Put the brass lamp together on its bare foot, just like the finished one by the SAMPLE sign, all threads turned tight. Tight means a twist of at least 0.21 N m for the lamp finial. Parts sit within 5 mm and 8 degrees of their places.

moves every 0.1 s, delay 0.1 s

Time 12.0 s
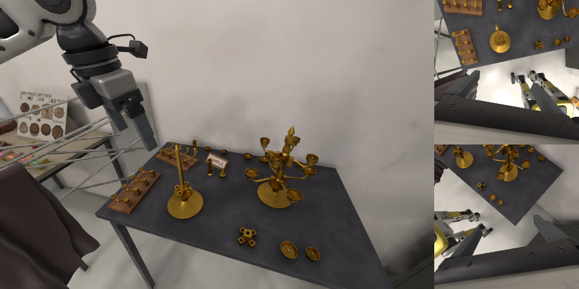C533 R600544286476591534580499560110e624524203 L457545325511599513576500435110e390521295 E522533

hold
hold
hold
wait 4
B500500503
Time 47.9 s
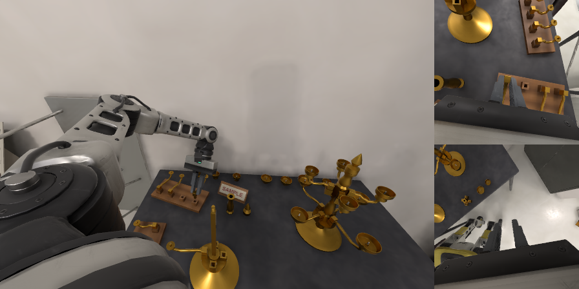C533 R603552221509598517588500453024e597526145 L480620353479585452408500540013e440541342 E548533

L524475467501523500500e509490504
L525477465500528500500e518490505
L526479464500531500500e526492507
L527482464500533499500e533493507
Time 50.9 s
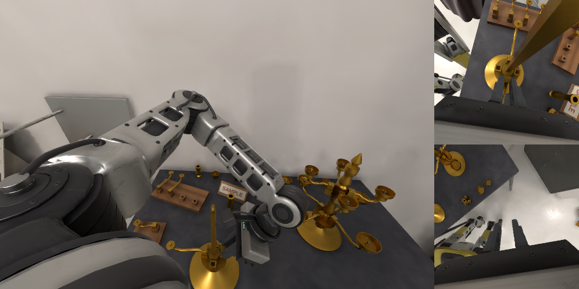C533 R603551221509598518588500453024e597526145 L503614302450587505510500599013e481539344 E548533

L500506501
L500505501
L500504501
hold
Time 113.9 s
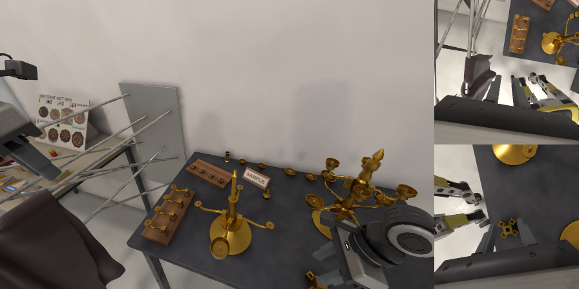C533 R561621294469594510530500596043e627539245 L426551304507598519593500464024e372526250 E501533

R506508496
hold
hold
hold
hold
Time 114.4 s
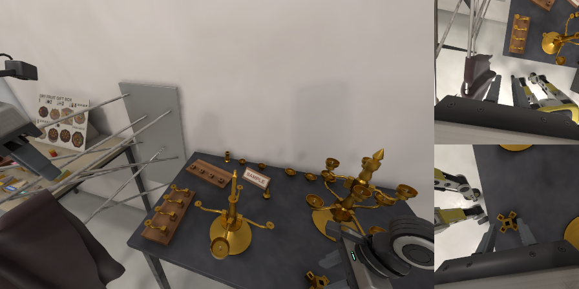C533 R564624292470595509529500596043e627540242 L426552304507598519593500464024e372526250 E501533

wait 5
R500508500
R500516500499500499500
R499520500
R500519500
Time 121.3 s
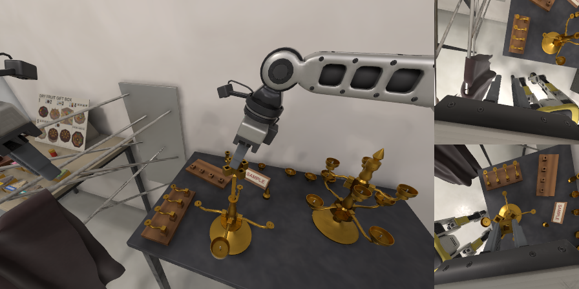C533 R509565329472595509533501594023e589515291 L426551304507598519593500464024e372526250 E501533

R500505499
R500504499
R500504500
R500505500
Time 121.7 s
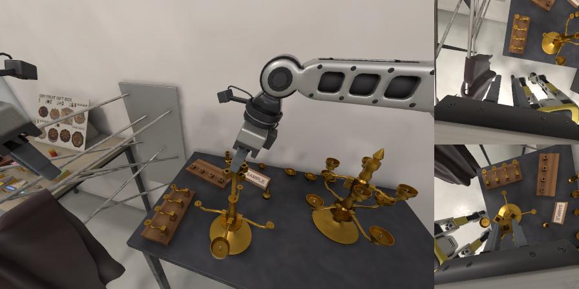C533 R509568328472595510533500594023e590516291 L426551304507598519593500464024e372526250 E501533

R500505500
R500505500
R500503500
R500501500
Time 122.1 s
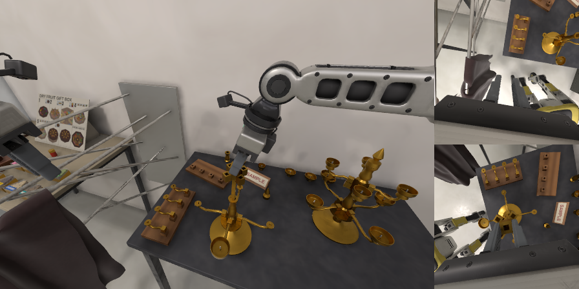C533 R509570329472595510533500594023e590517292 L426551304507598519593500464024e372526250 E501533

hold
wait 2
R500511500
R500523500e501508502
R500528500e501509502
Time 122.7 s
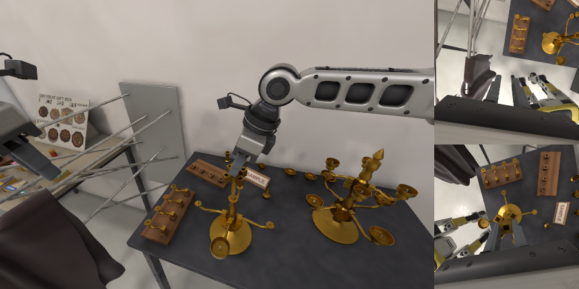C533 R509574329472595510533500594023e590520292 L426551304507598519593500464024e372525250 E501533

R500527500e502512502
R500527500e500513503
R500526500e501512502
R500518500e499508502
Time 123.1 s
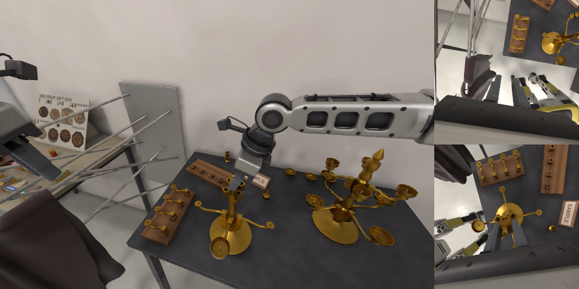C533 R509587329472595510533500594023e590525294 L426551304507598519593500464024e372526250 E501533

R500509500e499503501
R500503500
hold
hold
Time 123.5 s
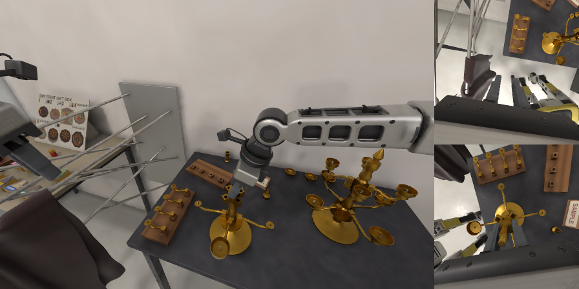C533 R509591329472595510533500594023e590526294 L426551304507598519593500464024e372526250 E501533

R500500500500500500511
hold
hold
hold
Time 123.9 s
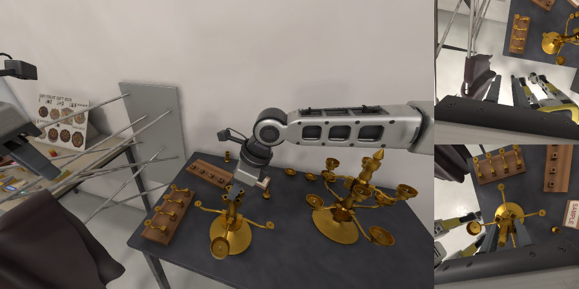C533 R509591329472595510533500594034e590526294 L426551304507598519593500464024e372526250 E501533

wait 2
R509484496
R519468492
R529463488500505500500
R536466485499511499500
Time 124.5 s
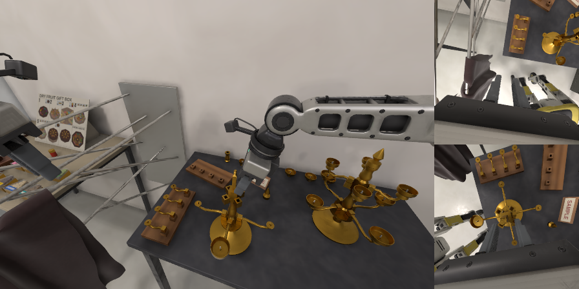C533 R517580326472595511536500593034e597522288 L426551304507598519593500464024e372526250 E501533

R542470483499516498500e532484468
R545474481498520498500e532487465
R547478479498523498500e531492462
R549480480498524498500
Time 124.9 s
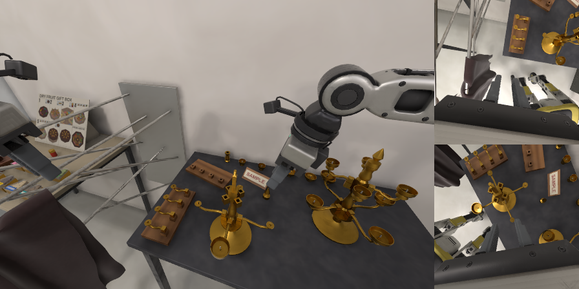C533 R533569319477596516557500582034e608518277 L426552304507598519593500464024e372526250 E501533

R549481479497525498500
R549480479497525498500
R548481479497523498500
R545482480497521498500
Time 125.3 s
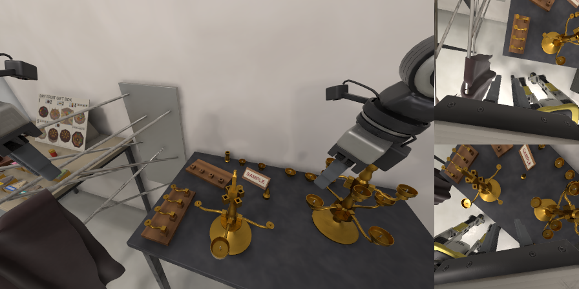C533 R555560309486597520583501556034e620518260 L426551304507598519593500464024e372526250 E501533

R540484483498517498500
R534486485498513498500
R527489488498509499500
R520492492499506500500
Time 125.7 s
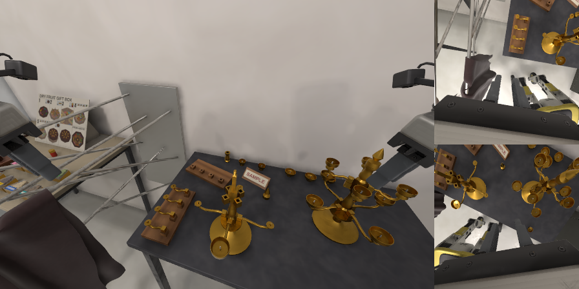C533 R572553301492598519594500535034e626524245 L426551304507598519593500464024e372526250 E501533

R511496496
hold
R500500500499500499500
hold
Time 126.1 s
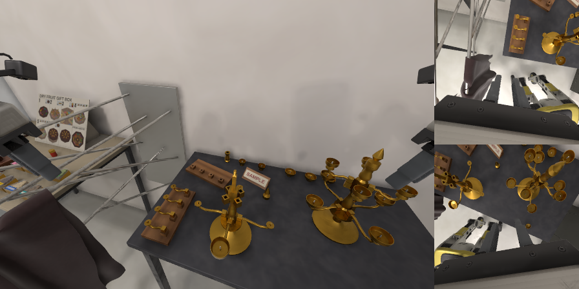C533 R575552300493598519595501532034e627526243 L426551304507598519593500464024e372526250 E501533

hold
hold
B503500493
B507500480
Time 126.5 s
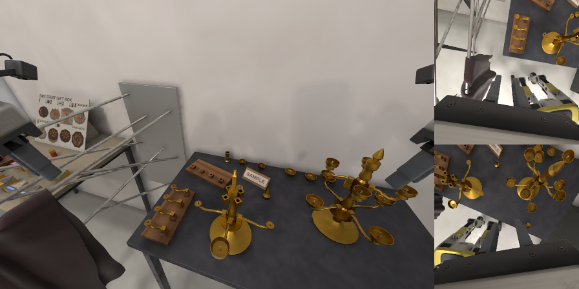C533 R575552300493598519595500532034e627525244 L426551304507598519593500464024e372526251 E501533

B512500466
B516499453
R501500500 L501500501 B519499443
B522499435
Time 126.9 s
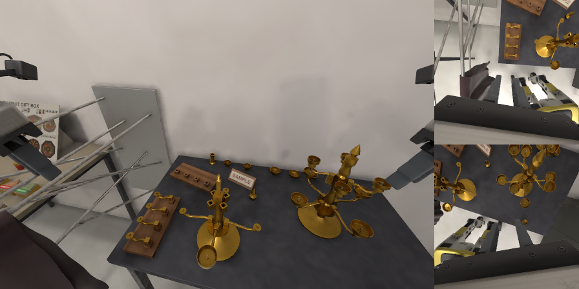C533 R575552300493598519595500532034e626525245 L426551304507598519593500464024e371526246 E501533

R501500499 L501500501 B524499430
R500500500500501500500 B525498427
B524498428
B523498432
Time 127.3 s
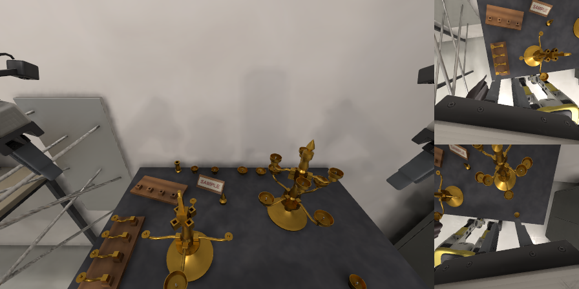C533 R575552300494598519595500531034e626525245 L426551305507598519593500464024e371525246 E501533

B521499438
B517499447
B513499459
R500500499 B509500472
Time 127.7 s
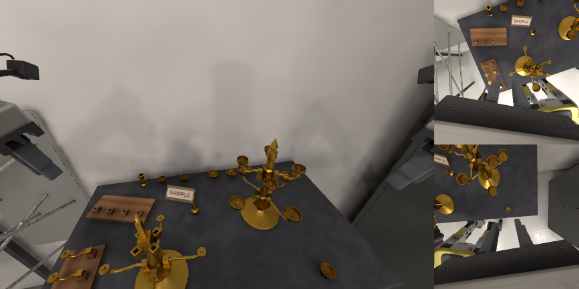C533 R575552300493598519595500531034e626525244 L426551304507598519593500464024e371525248 E501533

R500500500500499500500 L499500498 B505500485
R498500501 B502500492
B500500486
B500500471
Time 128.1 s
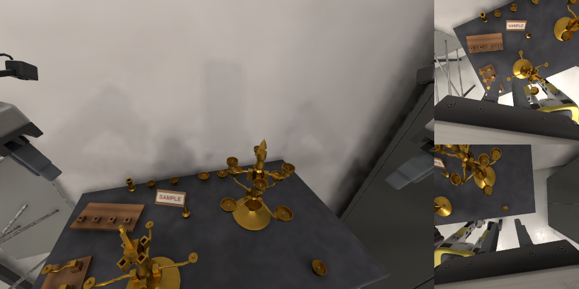C533 R575552300493598519595500532034e626525244 L426552304507598519593500464024e372526250 E501533

R502500499 B500500457
L501499501 B500500445
L501500501 B500500436
R500500499 B500500430
